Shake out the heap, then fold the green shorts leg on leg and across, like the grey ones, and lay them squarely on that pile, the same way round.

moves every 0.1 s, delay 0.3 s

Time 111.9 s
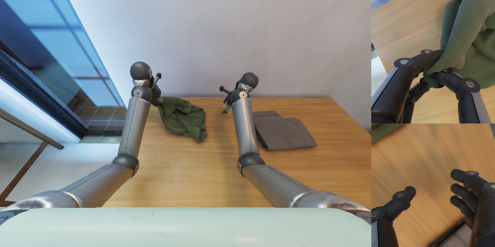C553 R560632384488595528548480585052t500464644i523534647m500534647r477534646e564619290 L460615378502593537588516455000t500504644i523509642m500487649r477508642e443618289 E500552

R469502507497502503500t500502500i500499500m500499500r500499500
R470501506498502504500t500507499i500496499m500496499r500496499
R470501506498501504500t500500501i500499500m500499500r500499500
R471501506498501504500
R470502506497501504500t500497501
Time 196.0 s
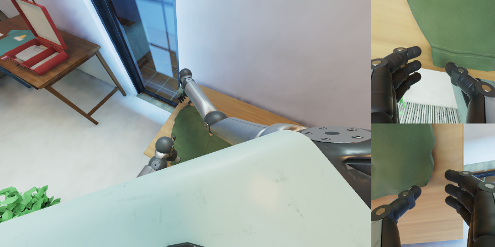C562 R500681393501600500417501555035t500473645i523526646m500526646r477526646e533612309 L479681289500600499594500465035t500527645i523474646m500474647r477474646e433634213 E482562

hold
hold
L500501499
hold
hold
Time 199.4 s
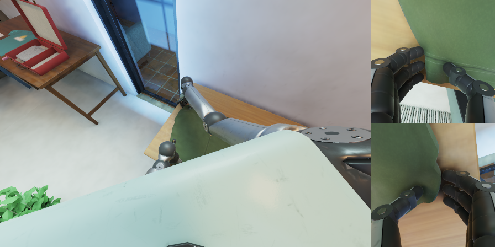C562 R501693391500600500428500569028t500476645i523522646m500521646r477522646e532612310 L481693288500600500596499472026t500523645i523478646m500480647r477479646e436634211 E482562

Ri500495500r500495500 Lt500495500i500504500m500505500r500505500
Rt500505500i500495500m500495500r500495500 Lt500501500i500504500m500506500r500505500
Ri500495500m500495500r500495500 Lt500501500i500504500m500506500r500505500
Rt500505500i500495500m500495500r500495500 Li500504500m500506500r500505500
Ri500495500m500495500r500495500 Li500505500m500506499r500505500
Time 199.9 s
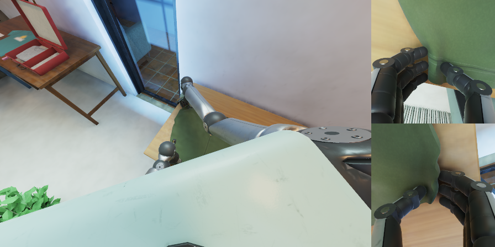C562 R501693391500600500428500569018t500480645i523516646m500516646r477516647e532612310 L481693288501600500596499472017t500520645i523483646m500485647r477486647e436634211 E482562

Rt500505500i500495500m500495500r500495500 Li500505500m500506499r500505500
Ri500495500m500495500r500495500 Li500505500m500506499r500505500
Rt500505500i500495500m500495500r500495500 Li500505500m500505500r500505500
Rt500505500i500495500m500495500r500495500 Li500505500m500505500r500505500
Rt500499500i500495500m500495500r500495500 Li500505500m500505500r500505500
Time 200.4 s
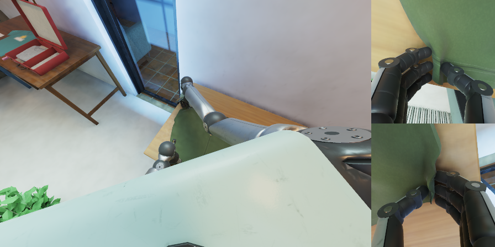C562 R501693391500600500428501569007t500484645i523510647m500509647r477509647e532612310 L481693289500600500596500472011t500521645i523489647m500493647r477493647e436634211 E482562

Rt500499500i500494500m500494500r500495500 Li500506500
Rt500506498i500497499m500496499r500498499 Li500506499
Rt500517493i500493496m500492496r500494496 Lt500495499i500503499m500504498r500503499
Rt500527486i500489493m500487492r500489493 Lt500484494i500507496m500509495r500508496
Rt500528485i500489494m500485492r500489494 Lt500475489i500511494m500514493r500513493
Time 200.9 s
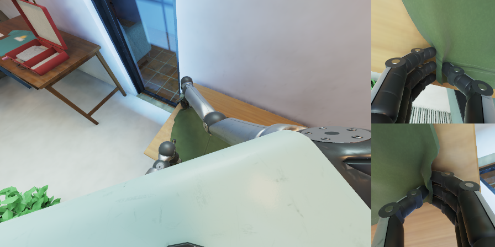C562 R501693391500600500428500569001t500485645i523503647m500504647r477501647e532612310 L481693289500600500596500473005t500521645i523496647m500498647r477499647e436634211 E482562

Lt500474488i500511494m500515492r500512493
Rr500497499
Li500508496
L499503499500500500500
Lr500502499
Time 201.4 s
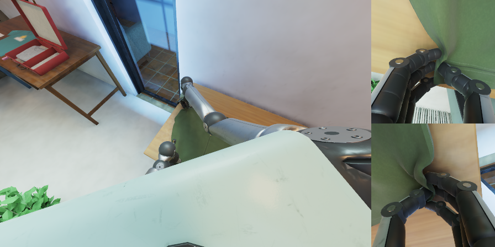C562 R501693391500600500428500569000t500490644i523497643m500506647r477490640e532613310 L480693289500600500596500473000t500515643i523503644m500497647r477510642e436634211 E482562

hold
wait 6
R504492498502499501500 L501493498502501501500
R507481496503498501500 L504484497503502502500
R510474496503498501500 L506481496504502502500
R511473495503498501500 L507481496504503501500
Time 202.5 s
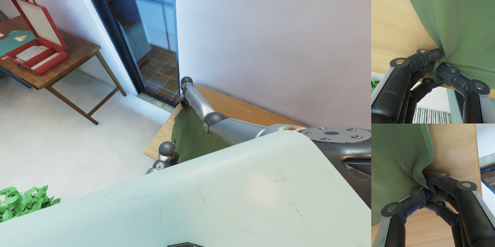C562 R501693391500600500428500569000t500490644i523496643m500506647r477490640e532613310 L480693288500600500596500473000t500514643i523503644m500497648r477512640e436634211 E482562

R512475495503497501500r500499500 L508482495504503501500
R512476494503497500500 L509483495504503502500
R513477494503497500500 L509484495503503502500
R514478494502497500500m500480492 L509484495503503501500i500507496
R515479494502498500500 L511485494503502501500
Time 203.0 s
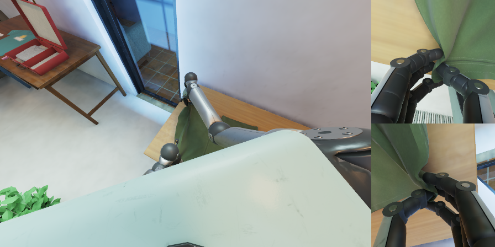C562 R506680388498600506425495566000t500493643i523495642m500508648r477490640e539621301 L484683287498600507595504469000t500513643i523504644m500496648r477512640e427633216 E482562

R516479493502498500500i500495497m500480491 L512485494503502501500
R518479492502497501500 L512486494503503501500
R518480492502497501500t500521487 L513487493503503501500
R519481491501497500500i500495498 L514488492503503502500
R519482491501498500500 L513489492503503502500
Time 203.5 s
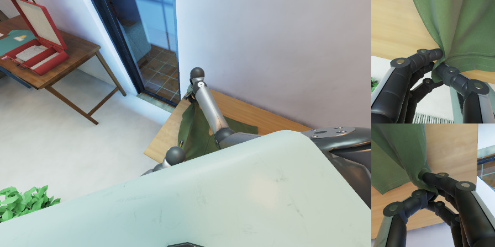C562 R514668385497599510422491562000t500494643i523494642m500509648r477489640e545625295 L489674285495599514593510465000t500513643i523504643m500496648r477513640e421631225 E482562

R512490494501499500500 L509494495
Rm500479491
hold
hold
R500500499
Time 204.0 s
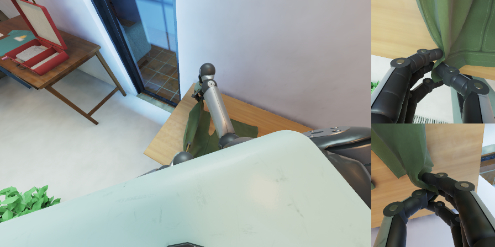C562 R523658382495599513419488558000t500494643i523493642m500509648r477489640e549627291 L496668282493598519591514461000t500513643i523504643m500495648r477513640e420630234 E482562

hold
hold
R500500499 L501500498
hold
hold
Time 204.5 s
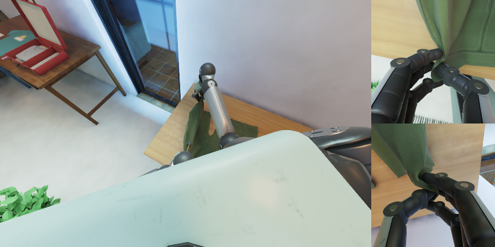C562 R523658382496599513419489558000t500494643i523493642m500509648r477489640e549627291 L496668282493598519591514461000t500513643i523504643m500495648r477513640e420630234 E482562

Rt500521487
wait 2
B498497498
B490489490
L501501499501500500500 B480478479
Lt500480490 B471468470
B464461463
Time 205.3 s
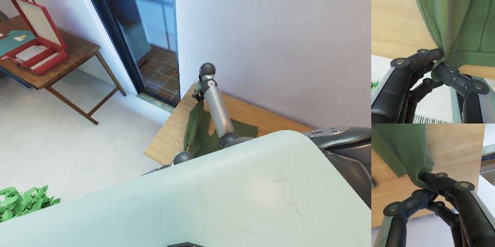C562 R524658382496599513419489558000t500494643i523493642m500509648r477489640e550627291 L496668281493598519591514461000t500513643i523504643m500495648r477513640e421630234 E482562

B461458459
Rm500478490r500499499 B462459460
B466463464
B472471471
R495500500 B481481480
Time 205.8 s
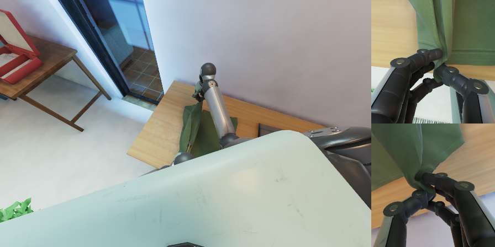C562 R524658381496599513419489558000t500494643i523493642m500509648r477489640e554627288 L497668281493598520591514461000t500512642i523504643m500495648r477513640e424630234 E482562

B492491491
hold
hold
hold
hold
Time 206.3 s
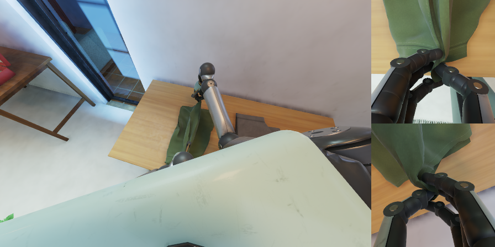C562 R522658382495599513419488558000t500494643i523493642m500509649r477488640e547627293 L494668282493598520591515461000t500512642i523504643m500495648r477513640e418630235 E482562

hold
hold
hold
hold
hold
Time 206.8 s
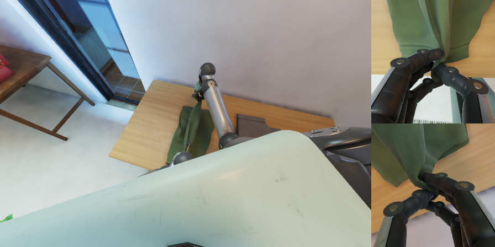C562 R523658382495599513419489558000t500494643i523493642m500509649r477488640e549627291 L496668282493598520591514461000t500512642i523504643m500495648r477513640e420630234 E482562

hold
hold
hold
hold
R507508498500497502500 L504505498499499500500
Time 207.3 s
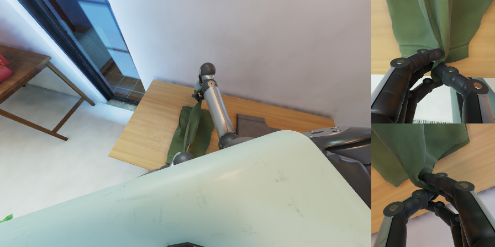C562 R523658382496599513419489558000t500494643i523493642m500509649r477488640e549627291 L496668282493598520591514461000t500512642i523504643m500495648r477513640e420630234 E482562

R513515497500495503500 L509510497497498499500
R515518496499494504500 L512511496496498499500
R515517497499494504500 L512511496497498499500
R515517497500494504500 L510512497497498499500
R514517497500494504500 L509512497497497499500
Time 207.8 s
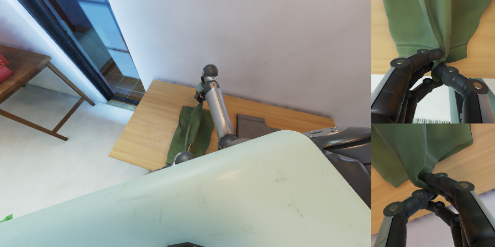C562 R526661381493599513418487555000t500494643i523493642m500509648r477488640e548628289 L498670281493598517592513462000t500512642i523504643m500495648r477513640e423631233 E482562

R513518496500494504500 L510513497497497499500
R513518497500494503500 L510513497497498499500
R514518496500494503500 L509513497497499499500
R514518497501495503500 L508513497497499498500
R513518497502496503500 L508514497497499498500
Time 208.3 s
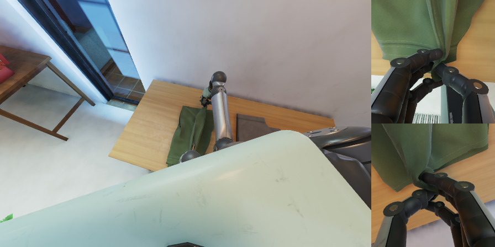C562 R534670380483598510413481545000t500494643i523493642m500509649r477488640e543629285 L504676280494599511594509466000t500512642i523504643m500495648r477513640e430633231 E482562

R512518496502496503500 L508514497497499498500
R513518496502496503500 L508514497498499498500
R512518497502497503500 L507514498498499498500
R511518497501497503500 L507515498497499498500
R511517497501496502500 L506514498498499498500
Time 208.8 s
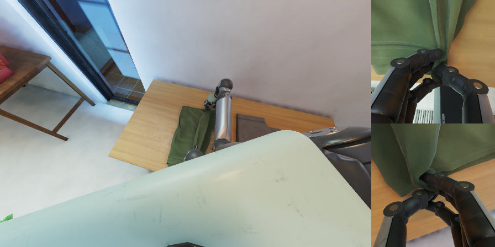C562 R541680379476597510411474537000t500494643i523493642m500509649r477488640e540628285 L508683279497600504595504468000t500512642i523504643m500495648r477513640e437634226 E482562

R507511498501497501500 L503509497499499498500
R502504499 L501503499
L500501499500500500500
hold
hold
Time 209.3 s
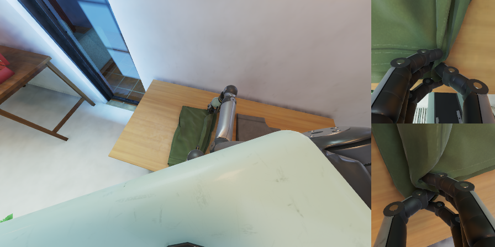C562 R547689378471595510410469530000t500494643i523493642m500509649r477488640e539628286 L512690278500600500595500469000t500512642i523504643m500495648r477513640e442635222 E482562

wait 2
Rr500500501 Lr500499500
Rt500512493i500504501m500487494r500509504 Lt500488494i500498499m500510494r500491503
Rt500494499i500519503m500503497r500521505 Lt500503500i500484503m500494498r500477506
R500501499t500481502i500526504m500513498r500532506 Lt500513502i500474503m500487498r500466506
Rt500478502i500524503m500515498r500525503 Lt500516503i500476502m500485498r500469504
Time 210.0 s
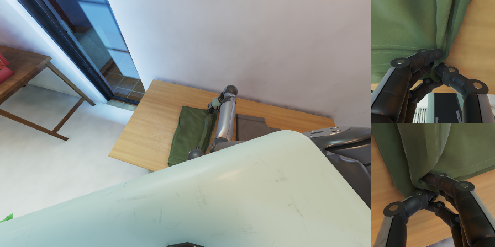C562 R547689378471595510410469530000t500494643i523493642m500509649r477488640e539628286 L512690278500600500595500469000t500512642i523505643m500495648r477513640e443635222 E482562

Rt500481503i500519502m500514500r500519502 Lt500515503i500482502m500483500r500477502
Rt500491501i500510501m500507500 Lt500508502i500491501m500490501r500484501
Rm500502500 Lt500503501m500495501r500495501
Li500499500m500499500r500501500
hold
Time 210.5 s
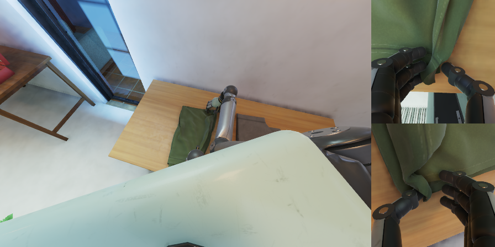C562 R547689378471595510410469530028t500477644i523520646m500523646r477519646e539628286 L512690278500600500595500469026t500524644i523479646m500480646r477479646e443635222 E482562

hold
hold
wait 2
R500498499 L499499499
R503488499498502495500 L498490498
R505478498496504489500 L497481498
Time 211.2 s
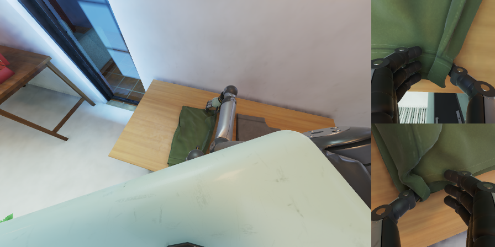C562 R547689378471595510410469530034t500474645i523525647m500525646r477524646e539628286 L512690278500600500595500469034t500527645i523475647m500475646r477475646e443635222 E482562

R506476497496505488500 L496479498501502500500
R507480497497506491500 L495482497501504501500
R508483496499507495500 L492484497501506502500
R508485496501507497500 L489485498502508503500
R509486495502508498500 L486486499503509503500
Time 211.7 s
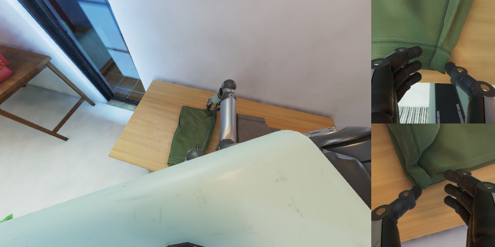C562 R549681377485599507408484537034t500474645i523525647m500525646r477524646e546629284 L511682278500600501595500468034t500527645i523475647m500475646r477475646e440635224 E482562

R510487495503508498500 L483487499503509502500
R510488494502508498500 L480487499502509502500
R510489494502508498500 L477488499502509503500
R511490494502508498500 L475490500502509503500
R512491493502508498500 L472491501503509502500
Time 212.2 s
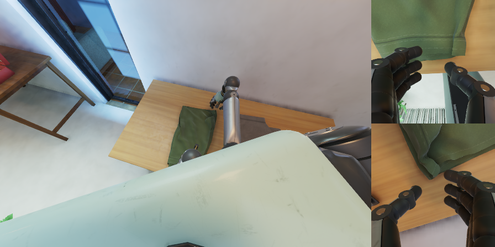C562 R555673376492599511414488550034t500474645i523525647m500525646r477524646e551631281 L503674278496600506588506453034t500527645i523475647m500475646r477475646e433634227 E482562

R512492493502508498500 L469492501503509502500
R512494492502508498500 L467494500503509503500
R514496492502508498500 L464496501503509503500
R513498492502507498500 L465497502502509503500
R508500495501504499500 L478499500
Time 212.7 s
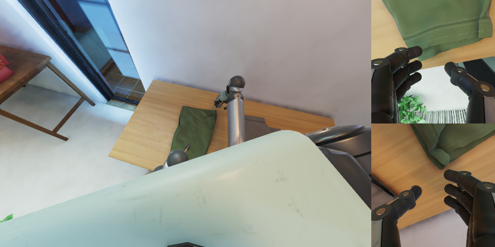C562 R562668373498599515422489562034t500474645i523525647m500525646r477524646e556632277 L488668278493599511578513439034t500527645i523475647m500475646r477475646e421632224 E482562

hold
hold
hold
R500500499
hold
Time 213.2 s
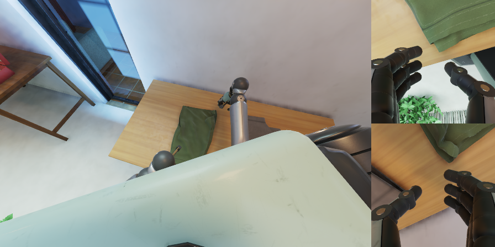C562 R566667371501598517428489568034t500474645i523525647m500525646r477524646e559633274 L477667279491599514572516432034t500527645i523475647m500475646r477475646e412628219 E482562

R495501499500498499500t500497500i500504500m500503500r500504500
R488505500498493499500t500493500i500507500m500507500r500508500
R483507500497489499500t500490500i500510500m500510500r500511500
R482507501497488499500t500488500i500511500m500511500r500512500
R482508500497488499500t500487500i500512500m500512500r500512500
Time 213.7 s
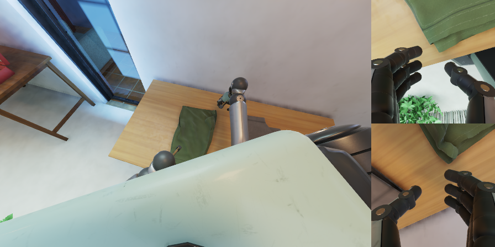C562 R565667371501599517426490566036t500472645i523526647m500526646r477526646e559633274 L477667279491599514572517432034t500527645i523475647m500475646r477475646e412629219 E482562

R483508500497489500500t500487500i500512500m500512500r500512500
R485509500497489500500t500487500i500512500m500512500r500512500 L500501499501501500500
R486509501497488499500t500487500i500512500m500512500r500512500
R487509501497488499500t500488500i500511500m500511500r500511500 L499501499500500500500
R488509500497489500500m500508500
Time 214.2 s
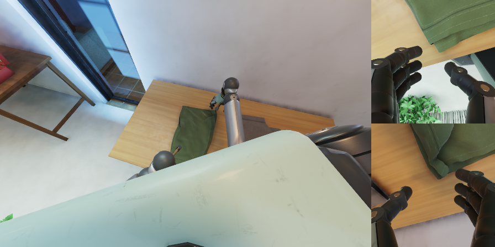C562 R556671371500599511414494551065t500458645i523541647m500541647r477541647e557632276 L477667279491599514572517432034t500527645i523475647m500475646r477475646e412628219 E482562

R489510500497489500500
R491511500497488499500
R492510500498488499500
R493510500498489499500
R495511500497490500500
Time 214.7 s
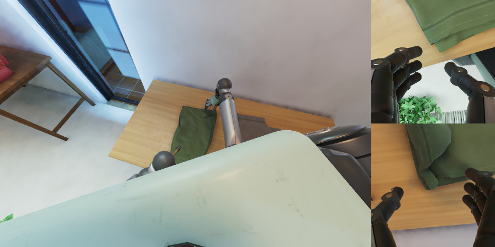C562 R549676372499600505404498529093t500444645i523555647m500555647r477555647e554632279 L477667279491598515571517432034t500527645i523475647m500475646r477475646e411628219 E482562

R497511500498492500500
R497512500499495500500
R497512500
R498512500
R499513499
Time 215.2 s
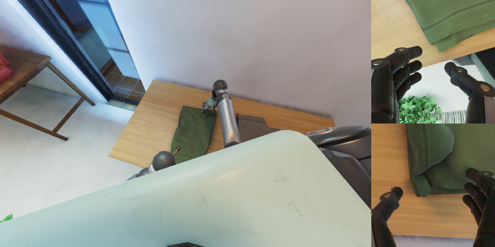C562 R546682372500600500401500511094t500443645i523555647m500555647r477555647e554631282 L477667279491598515571517432034t500527645i523475647m500475646r477475646e411628219 E482562

R499514499
R499514499
R500511499
hold
hold
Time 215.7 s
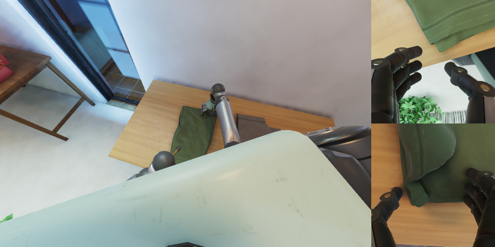C562 R545689372500600500400500510094t500443645i523555647m500555647r477555647e554631283 L477667279491598515571517432034t500527645i523475647m500475646r477475646e411628219 E482562

hold
R504500499t500505500i500498500m500497500r500497500
R509500499t500508500i500495500m500493500r500493500
R511501499t500511500i500491500m500490500r500490500
R511501498t500509500i500489500m500489500r500489500
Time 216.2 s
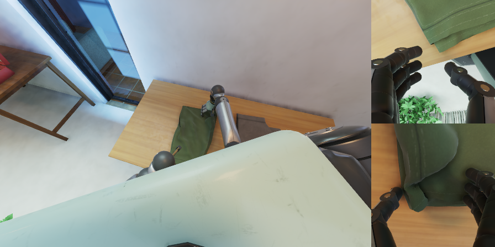C562 R545691372500600500400500510094t500443645i523555647m500555647r477555647e554631282 L477667279491598515571517432034t500527645i523475647m500475646r477475646e411628219 E482562

R510500498t500507500i500489500m500489500r500488500
R510500498t500505500i500489500m500488500r500488500
R510500498t500505500i500489500m500488500r500488500
R511501498t500506500i500488500m500490500r500494500
R511501498t500507500i500495500m500495500r500495500
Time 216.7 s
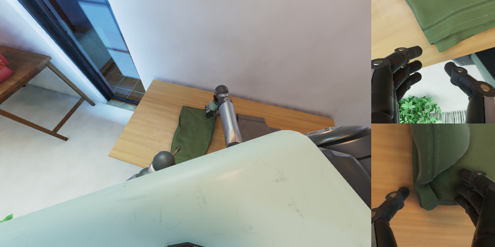C562 R551691372500600500401500510070t500454645i523543647m500542647r477541647e555631282 L477667279491598515571517432034t500527645i523475647m500475646r477475646e411628219 E482562

R510501498t500509500i500495500m500496500r500496500
R510500498t500502499i500498499r500498499
R510500498t500511498i500492499m500492499r500493499
R509500499t500502500i500498500m500499500r500498500
R510500499t500504500
